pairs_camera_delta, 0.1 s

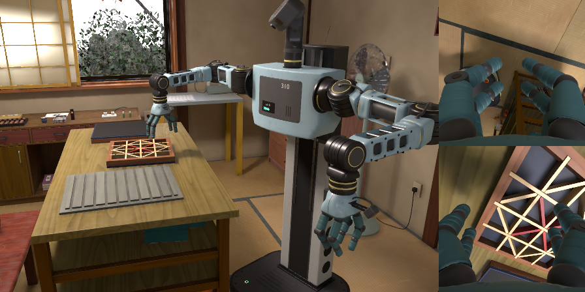R -253 -63 1726, 1 94 33, -73 23 -64, 105, tips 19 -61 131, 19 61 131, -19 60 131, -19 -61 131. L 277 227 900, 3 96 27, -86 17 -49, 24, tips 19 20 131, 19 -20 131, -19 -20 130, -19 21 131. Base. Camera 587, 0 -95 -31

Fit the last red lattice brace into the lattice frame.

R: position x=+17 y=-3 z=+7 rotation rx=-0.3 ry=-11.9 rz=-4.0 grip=+1 thumb thumb_x=+0 thumb_y=+0 thumb_z=+0 index index_x=+0 index_y=+0 index_z=+0 middle middle_x=+0 middle_y=+1 middle_z=+0 ring ring_x=+0 ring_y=+1 ring_z=+0 | L: position x=+0 y=+0 z=+0 grip=+1 thumb thumb_x=+0 thumb_y=+0 thumb_z=+0 index index_x=+0 index_y=-1 index_z=+0 middle middle_x=+0 middle_y=+0 middle_z=+0 ring ring_x=+0 ring_y=+0 ring_z=+0 | base forward=+0 left=+0 turn_left=+0.0
